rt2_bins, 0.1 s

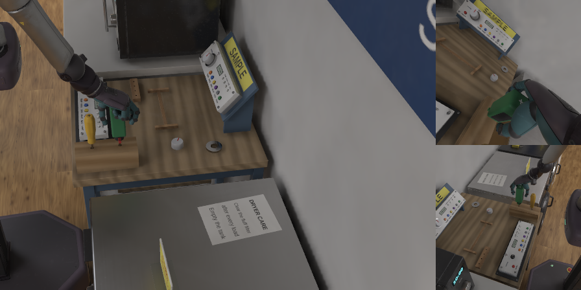R 413 -182 173, 1 1 -100, 100 -5 1, 62, tips 15 9 124, 24 85 125, 6 85 125, -9 40 66, -21 39 60. Base. Camera 297 -1507 1209, 24 72 -65, 96 -27 5

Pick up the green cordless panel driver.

0 128 128 128 128 128 128 90 128 128 128 128 128 128 128 128 128 128 128 128 128 128 128 128 128 128
